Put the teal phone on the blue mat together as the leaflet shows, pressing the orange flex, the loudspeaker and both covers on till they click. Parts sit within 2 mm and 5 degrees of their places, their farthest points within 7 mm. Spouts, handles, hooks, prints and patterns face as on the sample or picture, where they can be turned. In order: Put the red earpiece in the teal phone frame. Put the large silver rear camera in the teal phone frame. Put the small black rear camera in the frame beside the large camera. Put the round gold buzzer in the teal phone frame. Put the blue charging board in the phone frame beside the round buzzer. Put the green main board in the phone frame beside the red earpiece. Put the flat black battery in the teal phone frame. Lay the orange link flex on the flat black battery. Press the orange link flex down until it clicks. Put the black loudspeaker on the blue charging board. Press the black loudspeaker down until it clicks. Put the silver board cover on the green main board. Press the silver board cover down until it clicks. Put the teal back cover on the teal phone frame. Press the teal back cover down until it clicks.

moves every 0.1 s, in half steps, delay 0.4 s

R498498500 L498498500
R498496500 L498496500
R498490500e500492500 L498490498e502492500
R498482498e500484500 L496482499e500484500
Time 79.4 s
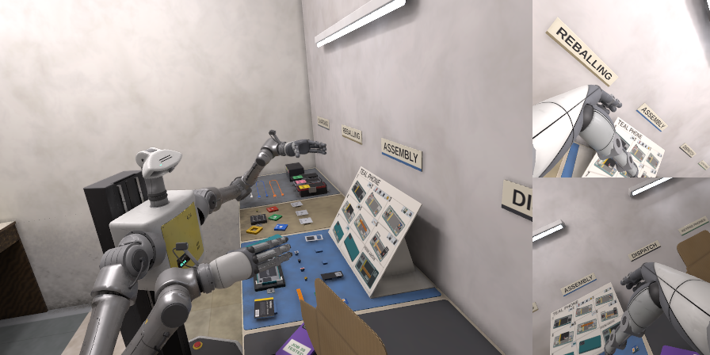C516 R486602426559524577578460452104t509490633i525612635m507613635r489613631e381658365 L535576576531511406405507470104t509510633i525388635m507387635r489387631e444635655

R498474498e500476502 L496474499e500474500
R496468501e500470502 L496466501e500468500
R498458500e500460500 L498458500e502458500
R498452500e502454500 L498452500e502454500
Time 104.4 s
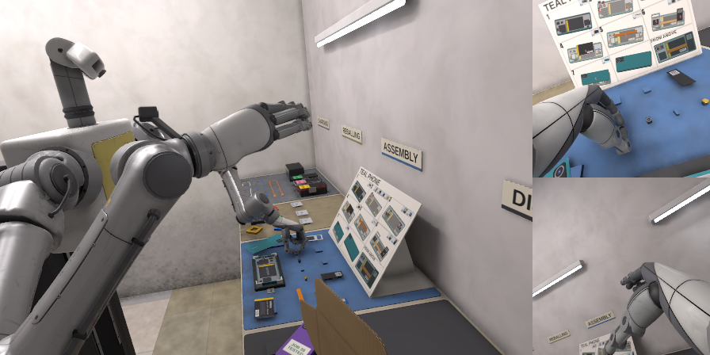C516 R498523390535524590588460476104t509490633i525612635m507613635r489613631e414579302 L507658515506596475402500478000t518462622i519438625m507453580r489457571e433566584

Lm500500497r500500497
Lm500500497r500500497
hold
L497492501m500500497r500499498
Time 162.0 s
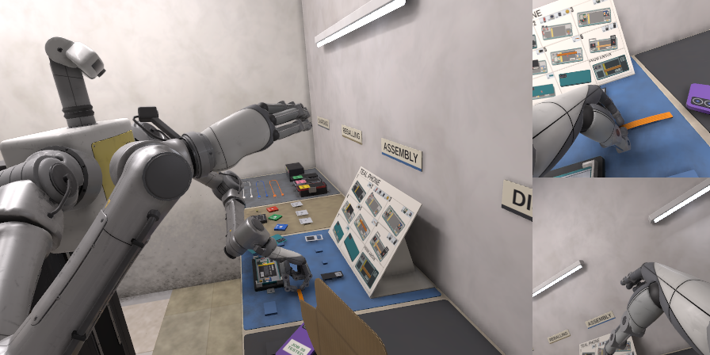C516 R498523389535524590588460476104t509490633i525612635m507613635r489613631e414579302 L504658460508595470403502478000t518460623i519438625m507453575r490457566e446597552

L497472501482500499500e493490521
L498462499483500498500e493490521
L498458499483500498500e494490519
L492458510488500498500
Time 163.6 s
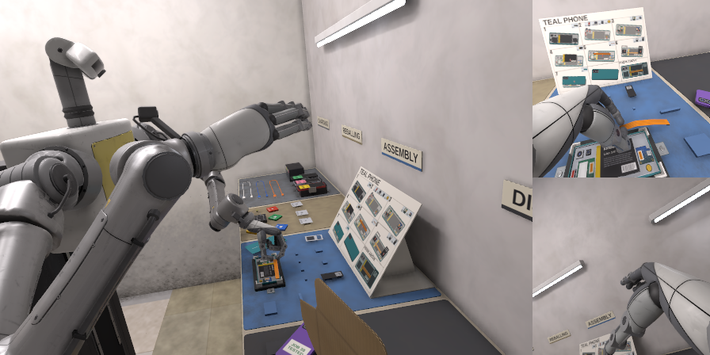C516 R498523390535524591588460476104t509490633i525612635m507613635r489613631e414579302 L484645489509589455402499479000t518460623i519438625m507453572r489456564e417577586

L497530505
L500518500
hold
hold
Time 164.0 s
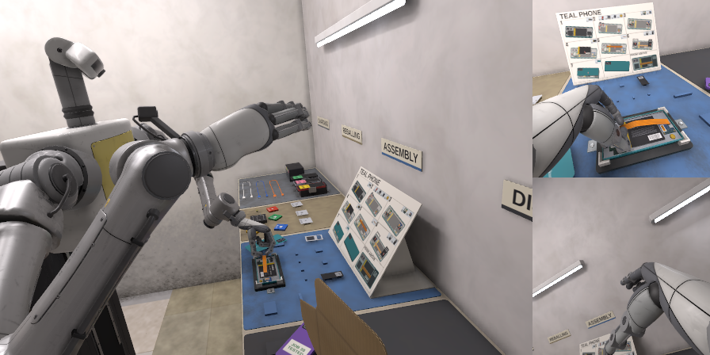C516 R497523390535524590588460476104t509490633i525612635m507613635r489613631e414579302 L477651501509589455402500480000t518460623i519438625m507453572r489456564e407575590

hold
hold
hold
hold
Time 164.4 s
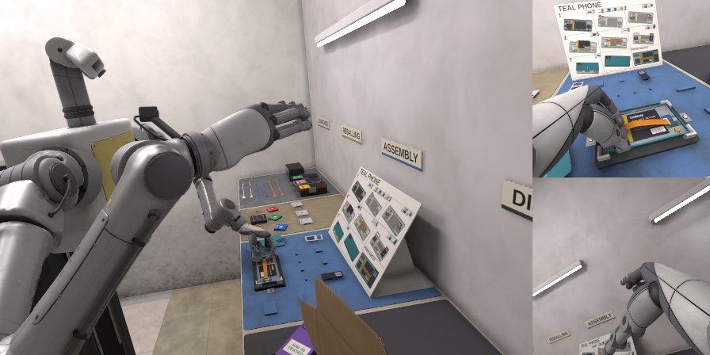C516 R498523390535524590588460476104t509490633i525612635m507613635r489613631e414579302 L477654501509589454402499480000t518460623i519438625m507453572r489456564e407577589

hold
L496500498508490498500
L493502496515482494500e507530483
L493504496513486493500
L496506498508496498500i501507497m500499500r500499499
L498506499504500500500
Lt501496499i501505497
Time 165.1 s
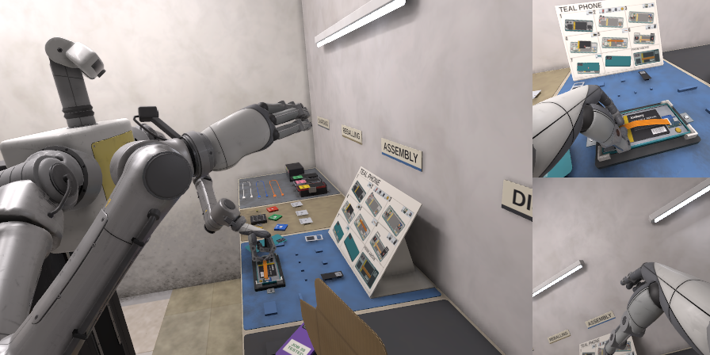C516 R498523390535524590588460476104t509490633i525612635m507613635r489613631e414579302 L477655501512590458403501475000t518460623i519438625m507453572r489456564e407580588

Lt500499500i500502499m500501500r500501501
L497500501t500501500i500499500r500501501
hold
Li500498500
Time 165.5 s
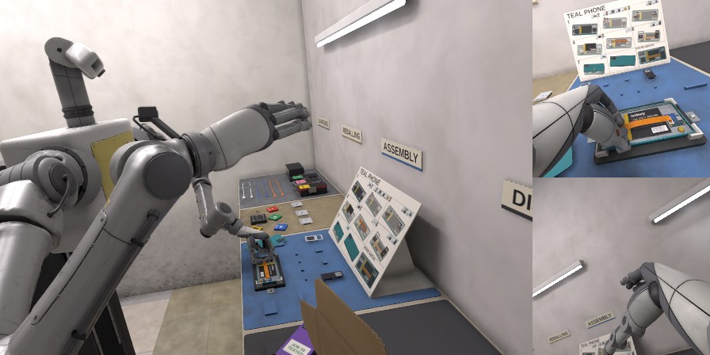C516 R498523390535524590588460476104t509490633i525612635m507613635r489613631e414579302 L477656501515592464404504472000t518460623i519438625m507452571r489455563e408582586

Lt500503500i500497500m500500502r500500502
Lt499504499i499496499m500500506r500501505
Lm500500507r500501505
Lt500502500i500499499m500500506r500501504
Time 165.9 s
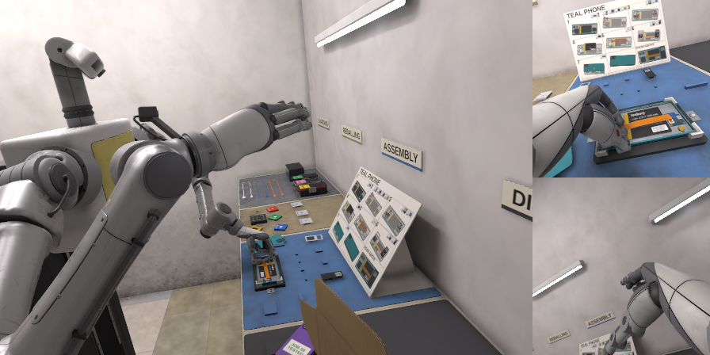C516 R498523390535524590588460476104t509490633i525612635m507613635r489613631e414579302 L476656501515592464404504472000t518461623i519437625m507453571r489456564e408582586

Lm500500502r500500503
Lm500499502
hold
hold
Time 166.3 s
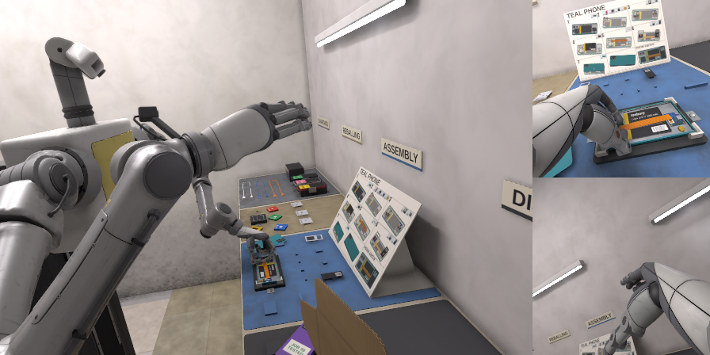C516 R498523390535524590588460476104t509490633i525612635m507613635r489613631e414579302 L476656501515592464404504472005t517465622i518433624m507454578r489457569e408582586

L498494499
L500488496502500501500t500498500i500502500
L502488480507502504500t501495500i500505500
L504494463512506507500t501495500
L504498455514508508500t501495500i501505500
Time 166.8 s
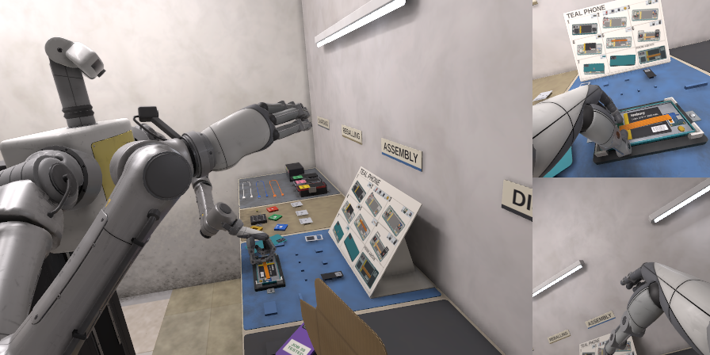C516 R498523390535524590588460476104t509490633i525612635m507613635r489613631e414579302 L476656501515592464404504472006t517465622i519433624m507453580r489457571e408582586

L504498456514506508500t501495500i501505500
L502500467511504506500t501495500i501505500e545516472
L502502480507502504500t501495500i500505500e533508482
L499502493504502502500t500498499i500502499e516504491
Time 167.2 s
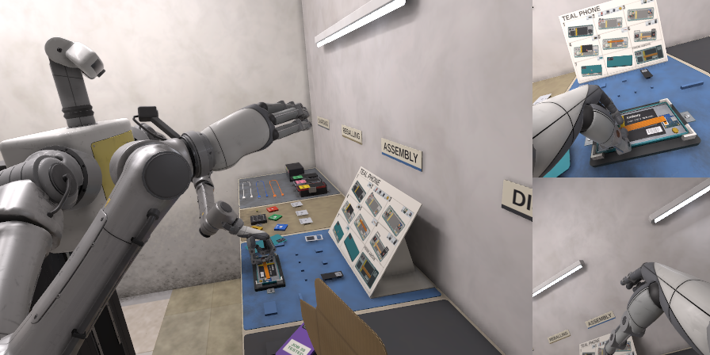C516 R498523390535524590588460476104t509490633i525612635m507613635r489613631e414579302 L477655496511594469403503475000t518460623i519437624m507453580r489457571e415585582

Lt501495498i501505498m500500497r500500497
L497502501i501504498
L499504502t500496499m500500496r501500497
L500508500m500500497r500499497
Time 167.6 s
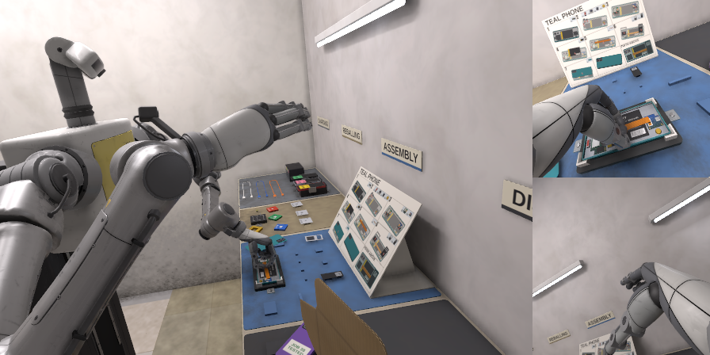C516 R498523390535524590588460476104t509490633i525612635m507613635r489613631e414579302 L478655490507597475403501477000t519456623i519442624m507453580r489457571e421588578

L500512500m500500497
L497516501r500499498
L497520501t500495499i500504499m500500498r500500498
L499524502
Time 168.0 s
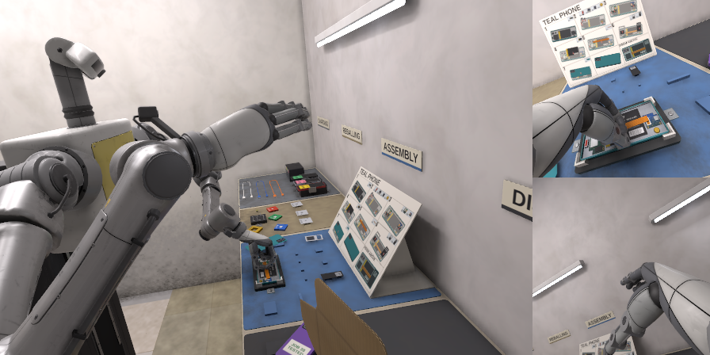C516 R498523390535524590588460476104t509490633i525612635m507613635r489613631e414579302 L478656490506597475403501478000t519455622i520443624m507452576r489457568e421588578

L499528502m500500498r500499498
L499528502
hold
hold
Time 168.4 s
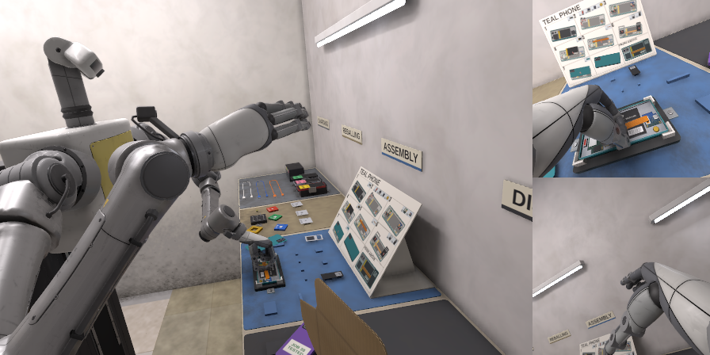C516 R497523389535524590588459476104t509490633i525612635m507613635r489613631e414579302 L478657490507597475403501478000t519456621i520444622m507452574r489456565e420589578

L499520502
L499508502
L502488501499502502500
L507466499500506500500i500503500e518476510
L521456495501518498500t500501499i500498499m499500501r500501502
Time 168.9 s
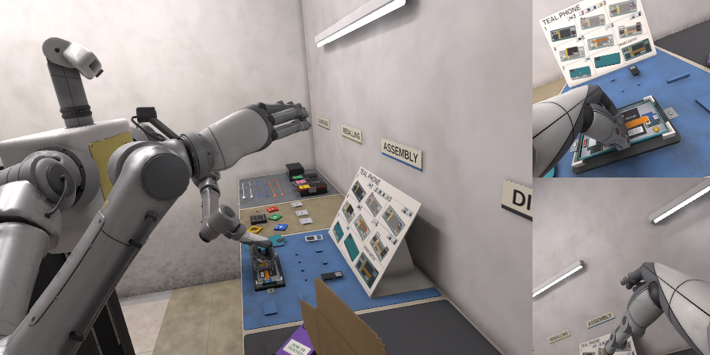C516 R497523389535524590588460476104t509490633i525612635m507613635r489613631e414579302 L478657490507597475403501478000t519456621i520444622m507452572r489455564e421589578

L533460491503532499500t498510500i499490500m499499504r500502505
L541470488503538499500t497517500i498484499m499499505r500501506
L545478488501538498500i498485500r500501506
L547484489501538498500m500500502
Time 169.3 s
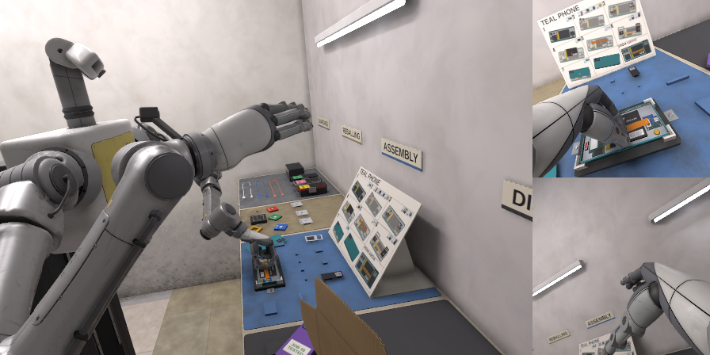C516 R498523390535524590588460476104t509490633i525612635m507613635r489613631e414579302 L479653489506597475402501481000t519455623i519443624m507452572r489455564e424585579

L545488488501538498500m500500502e547452498
L545490488501538498500e549452495
L542492489501538498500m500500502e548452492
L542492489501538498500m500501501
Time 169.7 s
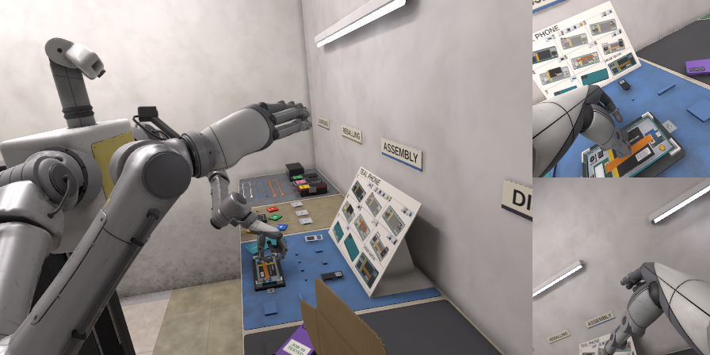C516 R498523390535524590588460476104t509490633i525612635m507613635r489613631e414579302 L488647487500597476400502507015t516470623i518427623m506452577r489456571e432575581

L543494487501538498500m500501501
L545496488501538498500m500501501
L545496488501538498500
L543496487503536499500
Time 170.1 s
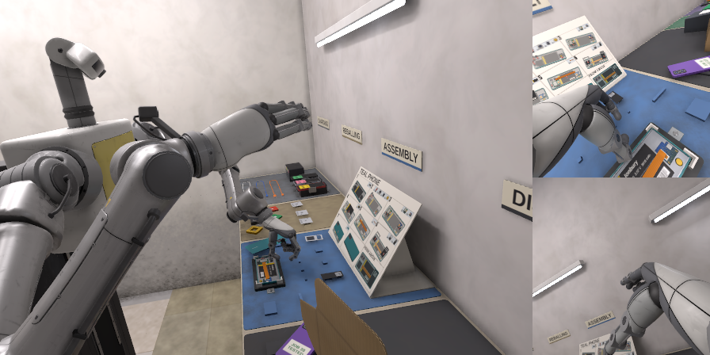C516 R498523390535524590588460476104t509490633i525612635m507613635r489613631e414579302 L499646484494598479408502538017t516472623i517425623m507452579r489457572e443565579

L543498487503536499500
L543500487501538498500
L543500487501538498500
L543502487504536497500
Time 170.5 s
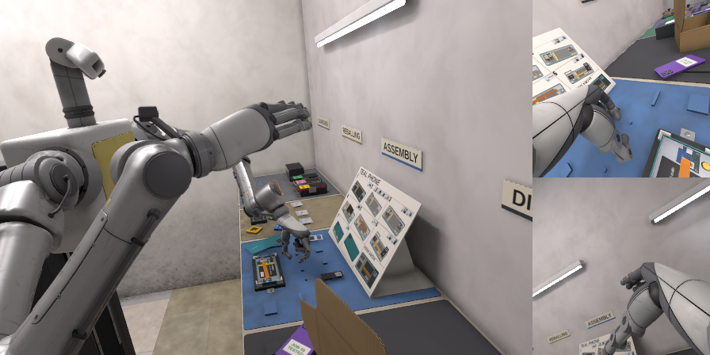C516 R498523390535524590588460476104t509490633i525612635m507613635r489613631e414579302 L507645482490598482420503560017t516472623i517425623m507453580r489457572e455554573

L543504487504536497500
L543506487504538497500
L545506488503538499500
L543508487503538499500e545500397
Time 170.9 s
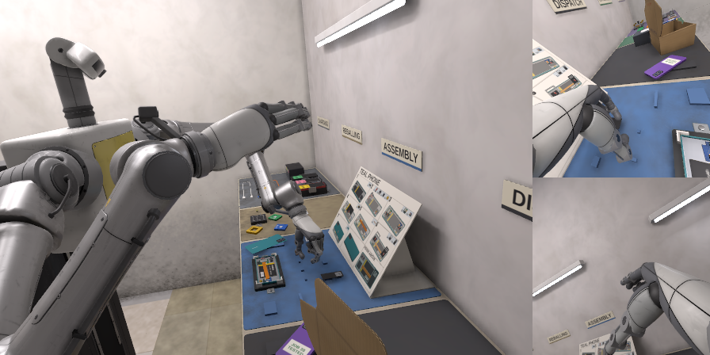C516 R498523390535524590588460476104t509490633i525612635m507613635r489613631e414579302 L516646479486598486439503579017t516472623i517425623m507453580r489457572e471540559

L541512488503538499500e530528416
L538522489503536499500e519552428
L535528490501532498500e513566434
L522524494501522498500e505560457
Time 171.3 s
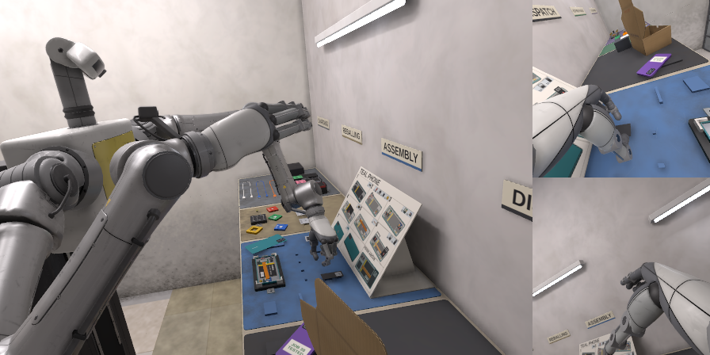C516 R498523389535524590588460476104t509490633i525612635m507613635r489613631e414579302 L528648476485599493466502594017t516472623i517425623m507453580r489457572e483533537

L508520498e500546479
L501510503501502498500
hold
L497498501
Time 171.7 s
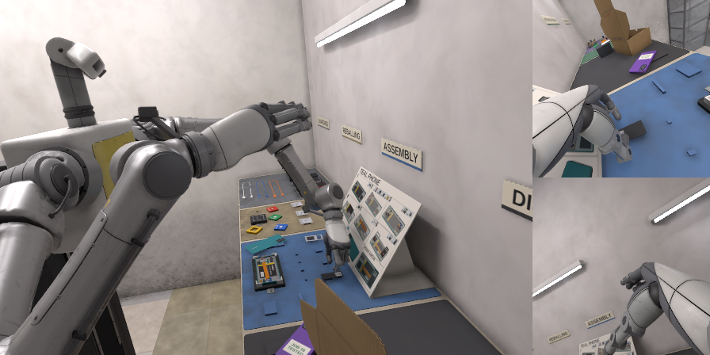C516 R498523389535524590588460476104t509490633i525612635m507613635r489613631e414579302 L535652474484599497487501599017t516472623i517425623m507453580r489457572e486544525

hold
hold
hold
hold
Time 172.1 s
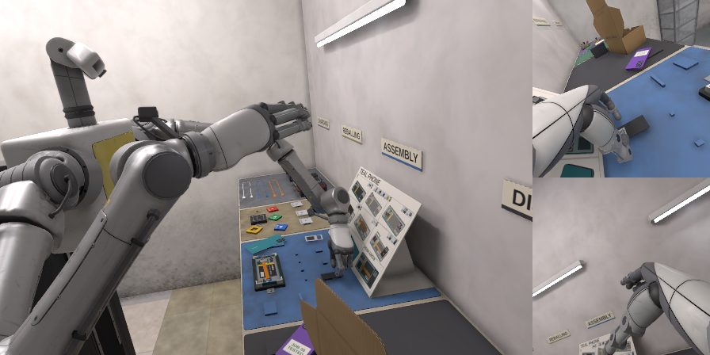C516 R498523390535524590588460476104t509490633i525612635m507613635r489613631e414579302 L535655474485599498490500599017t516472623i517425623m507453580r489457572e485546524

hold
hold
L496498503
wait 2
L492498502
L487500502e498510508
L483508502e497518510
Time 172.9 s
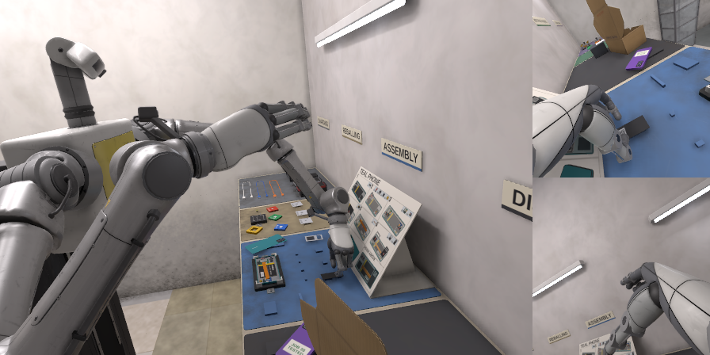C516 R498523389535524590588460476104t509490633i525612635m507613635r489613631e414579302 L535655474485599498490500599017t516472623i517425623m507453580r489457572e485546524

L482516504501500503500e495524504
L487518502e493526501
L495512502500500500500e496524498
L497506501e497516496
Le501512494
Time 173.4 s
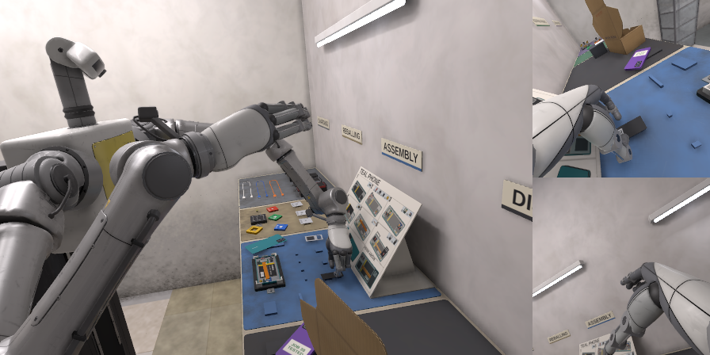C516 R498523389535524590588460476104t509490633i525612635m507613635r489613631e414579302 L533656474485599498490500599017t516472623i517425623m507453580r489457572e484547527

hold
Lt500498500i500501500
Lt501494499i501505500
hold
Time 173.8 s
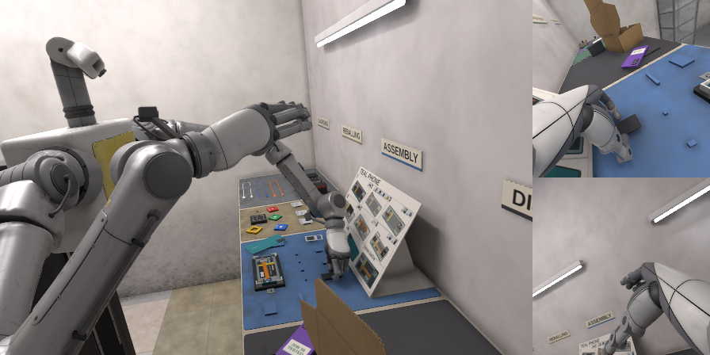C516 R498523389535524590588460476104t509490633i525612635m507613635r489613631e413579302 L532659474484599499490500599017t516472623i517425623m507453580r489457572e484550527

Lt501495500i501505500
Lt500499500i500501500
Lt500497500i500503499m500500499r500500498
Lt500496498i500504498m500500496r500500497
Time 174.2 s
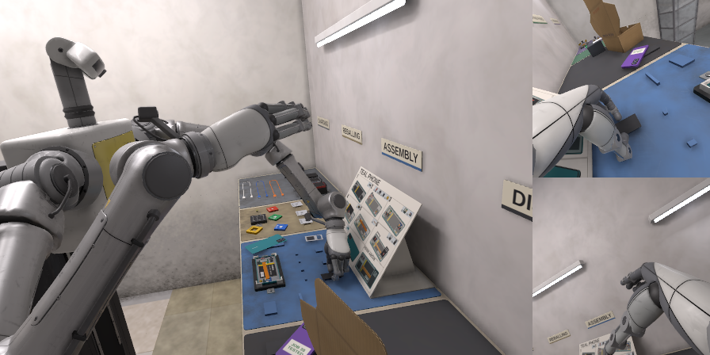C516 R498523389535524590588460476104t509490633i525612635m507613635r489613631e414579302 L532658474484599499490500599012t517468622i518429624m507453580r489457572e484550527

Lt500495498i500505498r500500497
Lt500495499m500500497r500500497
Lt500495499m500500497r500500497
Lt500495499m500500497r500500497
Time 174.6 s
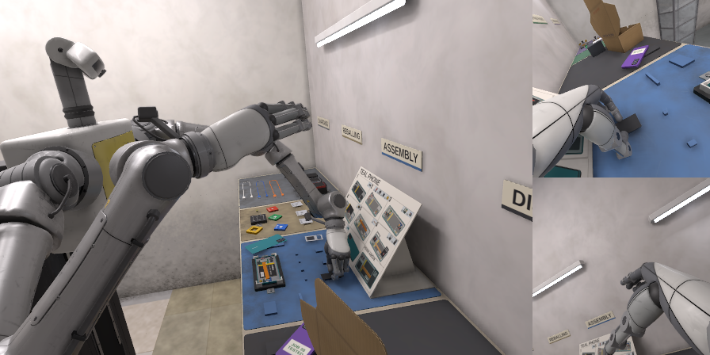C516 R498523389535524590588460476104t509490633i525612635m507613635r489613631e414579302 L532658474484599499490500599010t517467622i518430623m507453579r489457570e484550527

L496498503t500495499m500500497r500500497
L496490503
L495480502t500495499m500499498r500499498e501494507
L486464501t500496499m500499498e494480527
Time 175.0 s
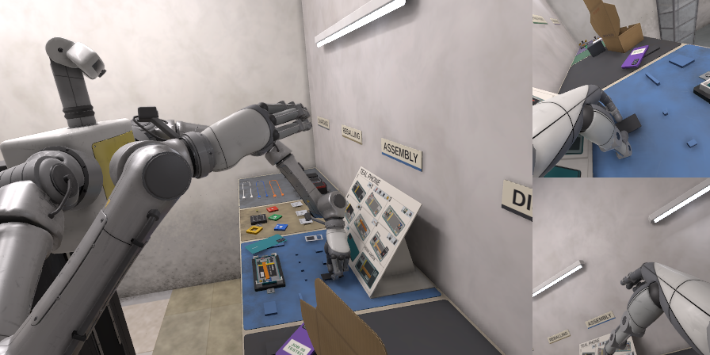C516 R498523389535524590588460476104t509490633i525612635m507613635r489613631e414579302 L532658474484599499490500599009t517467622i518430623m507453574r489457566e484550527

L473450503t500498499i500503499m500500499r500498499e493470542
L445444504m500500501r500499501e489452553
L418450503t500497499
L398462503t500496499
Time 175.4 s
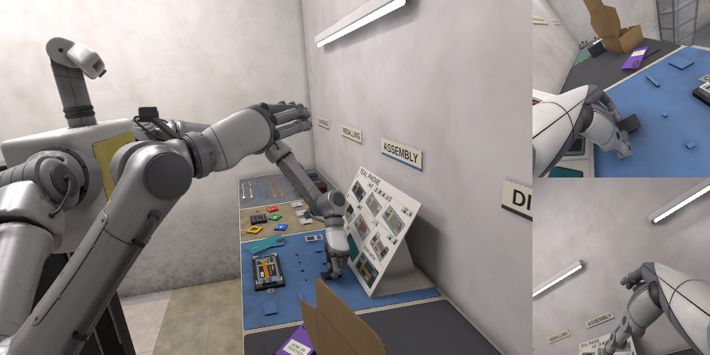C516 R498523389535524591588460476104t509490633i525612635m507613635r489613631e414579302 L531655474484599499489499599010t517467622i518430623m507452571r489456564e484547530

L388476505t500495499i500504499m500500499r500500499
L382490506i501504499r500500498
L385500505497500501500
L391512504
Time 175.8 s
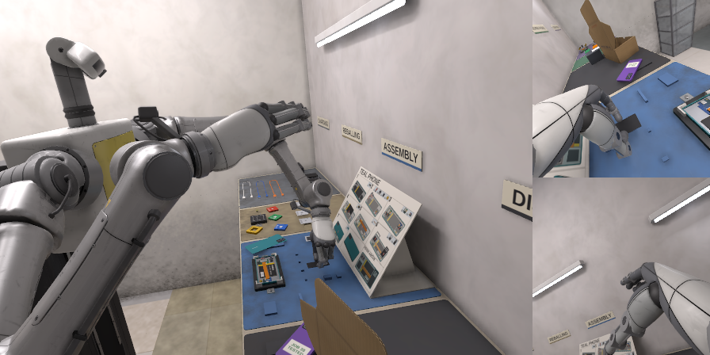C516 R498523390535524591588460476104t509490633i525612635m507613635r489613631e414579302 L516645474485599499489499599010t517467622i518430623m507452572r489455565e480535543

L400522504
L423532503
L446540502
L471536502
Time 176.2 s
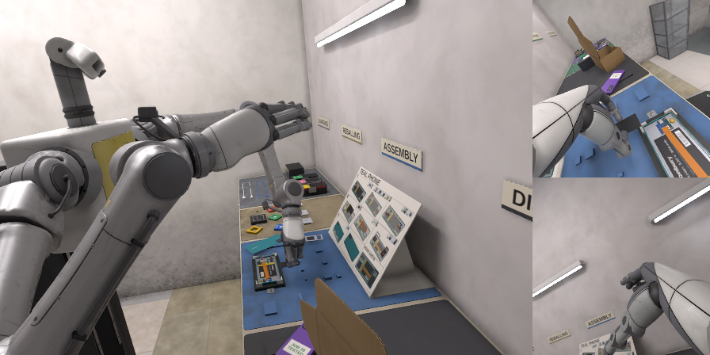C516 R498523390535524591588460476104t509490633i525612635m507613635r489613631e414579302 L493645475485599498489500599009t517467622i518430624m507452571r489455563e473533555

L490524501499502502500t500498499i500503499
L497512501m500500501r500500501
Lr500500502
Lm500500502
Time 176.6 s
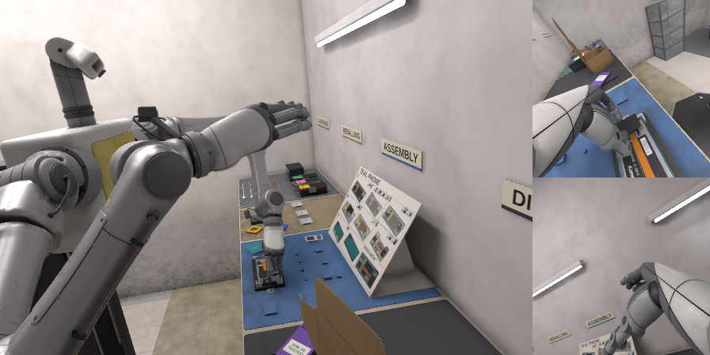C516 R498523390535524590588460476104t509490633i525612635m507613635r489613631e414579302 L481652475485599498489501599009t517466622i518430624m507452571r489455563e470541559

hold
hold
hold
hold
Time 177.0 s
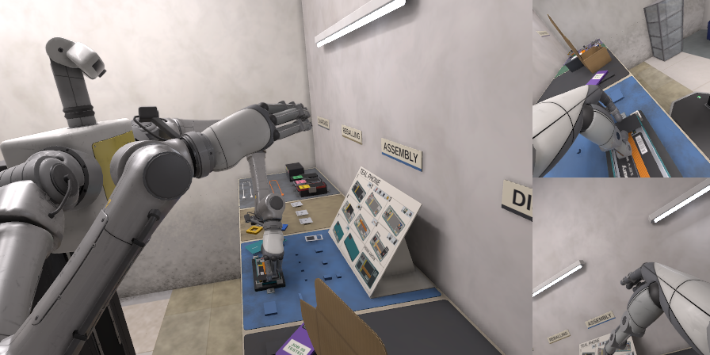C516 R498523390535524590588460476104t509490633i525612635m507613635r489613631e414579302 L481654475484599498490501600010t517467622i518430623m507452573r489455564e470542559

hold
hold
hold
L500498500
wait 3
L499502502499498497500
L498504504499496497500
L496506503
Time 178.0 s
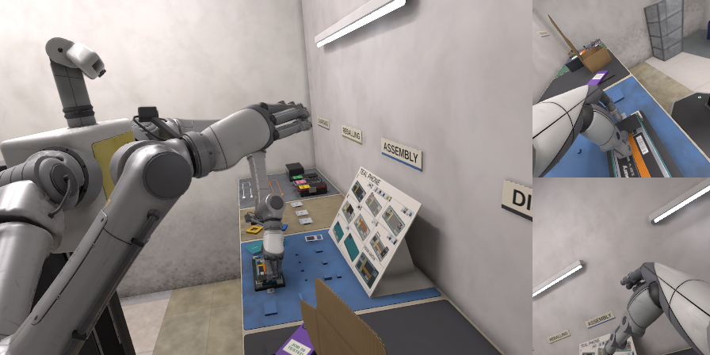C516 R498523390535524590588460476104t509490633i525612635m507613635r489613631e414579302 L481654475484599498490501600010t517467622i518430623m507452573r489455565e470542558

L497506501
L497506501
L499504502r500501501
Lt500499499i500501499m500500502r500501502
L497500501t500502500i500499500m500501505r500501505
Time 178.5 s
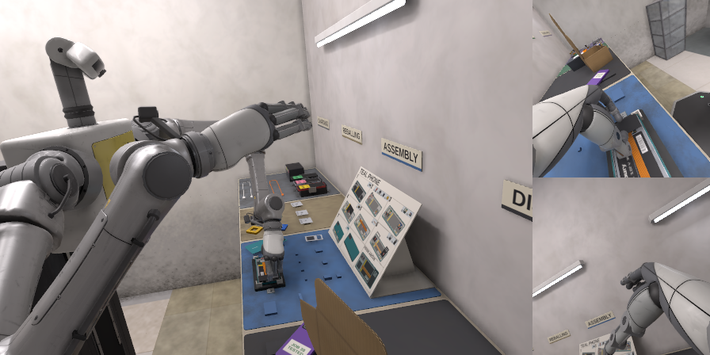C516 R498523390535524590588460476104t509490633i525612635m507613635r489613631e414579302 L481655476485599497488501599010t517467622i518430623m507452573r489455565e469544559

Lt500504500i500498500m500500506r500501506
Lm500500502
Li500498500m500500502
Lm500500502
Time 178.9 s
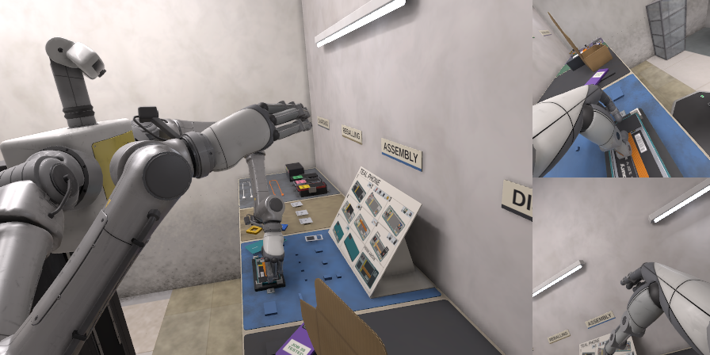C516 R498523390535524590588460476104t509490633i525612635m507613635r489613631e414579302 L481656476485599497488501599010t517467622i518430623m507453575r489456567e469545559

hold
hold
L499492502
L500488500t500498500i500501500
L500494500499502506500t501495500i500505500
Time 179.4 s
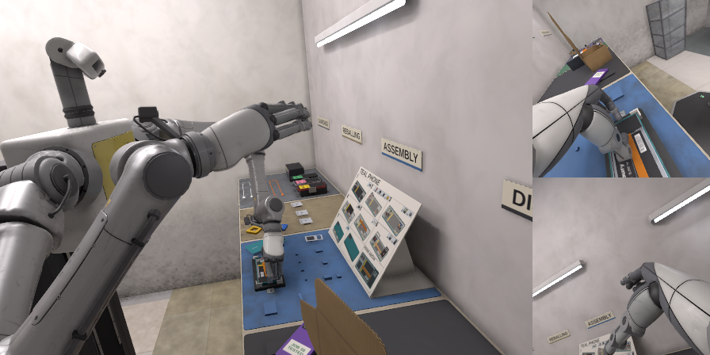C516 R498523390535524590588460476104t509490633i525612635m507613635r489613631e414579302 L481656475485599497488501599015t516471622i518427623m507453580r489457571e469545559

L501500498500502512500
Lt501495500i500505500
L500500500501500503500t500499500i500501500
Lt500497499i500503499m500500499r500500499
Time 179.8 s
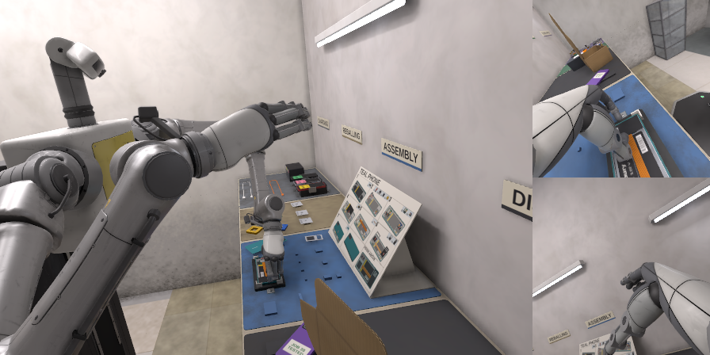C516 R498523390535524590588460476104t509490633i525612635m507613635r489613631e414579302 L481655475484599497489501599013t516469622i518428623m507453580r489457571e470543559

Lt500499500i500501500m500500501r501500500
Lm500500501r501500500
Lt500497499i500503499m500500499r500500499
L499500502t500494499i501506498m500500496r499500497
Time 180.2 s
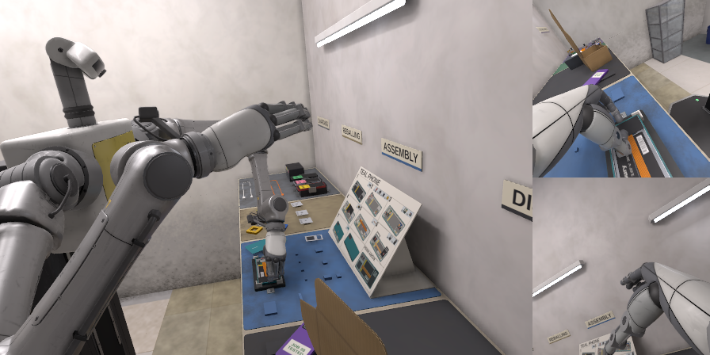C516 R498523390535524590588460476104t509490633i525612635m507613635r489613631e414579302 L481655475480598497489500599006t517465622i518433623m507453580r489457571e471543557

L499504502t500501500i500500501m500499500r499500500
L497508501t500499500i500501500m500500501
L497512501t500503501i500499501r500500502
L497514501m500500501
L499520502
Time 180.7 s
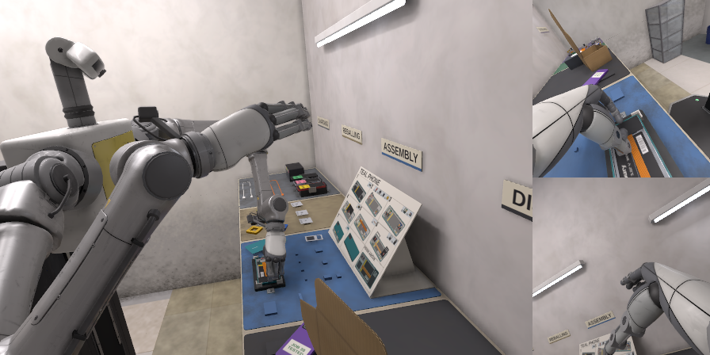C516 R498523390535524590588460476104t509490633i525612635m507613635r489613631e414579302 L481655475480598498489500599000t518461621i519436622m507453578r489456569e471543557

L498524504t500500501
L498526504t500497500i500502500m500500498r500500498
L497526505t500496500i500503500m500500496r500500497
L497526505t500495501r500500497
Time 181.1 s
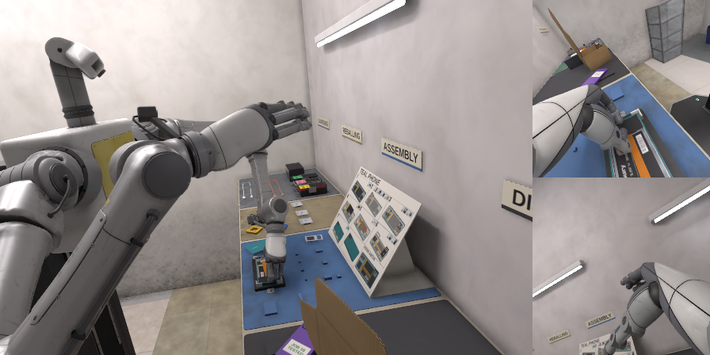C516 R497523390535524590588460476104t509490633i525612635m507613635r489613631e414579302 L481656475480598497489501599002t518463621i519436622m507453580r489457571e471545556

Lm500500497r500500497
Lm500500497r500500497
hold
L496516503t500497502m500500497r500499497
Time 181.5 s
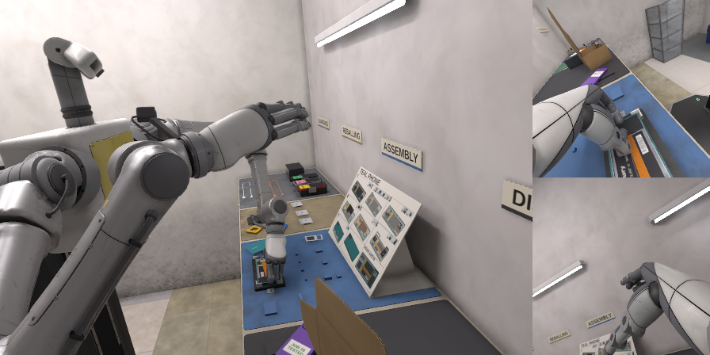C516 R497523390535524590588459476104t509490633i525612635m507613635r489613631e414579302 L481657475480598497489500599002t518463619i519438620m507453577r489456569e472545556

L498506504t500497502m500500497r500499497
L498486504
L504464509t500498501m500500498r500500498
L519452531498502499500t499504501i499495501m500500501r500500501
